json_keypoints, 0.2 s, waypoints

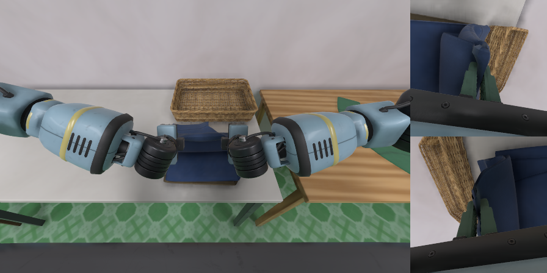R 523 -93 149, 79 0 -62, -62 0 -79, 8. L 522 107 149, 79 1 -62, 62 -1 79, 8. Base. Head 0 50. Camera 192 0 544, 64 0 -77, 0 -100 0
{"right": {"points": [428.3, -92.9, 223.5, 531.3, -93.1, 160.4, 513.9, -93.0, 138.3]}, "left": {"points": [427.6, 106.2, 222.9, 530.5, 106.9, 159.6, 513.4, 107.1, 137.8]}, "base": [0.0, 0.0, 0.000], "head": [-0.002, 0.872]}

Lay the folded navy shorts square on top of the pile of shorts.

{"right": {"points": [412.9, -92.0, 206.7, 516.8, -93.1, 145.2, 500.1, -92.8, 123.2]}, "left": {"points": [418.0, 106.0, 213.1, 516.2, 106.9, 143.1, 499.4, 107.1, 124.1]}, "base": [0.0, -0.1, 0.000], "head": [-0.005, 0.872]}
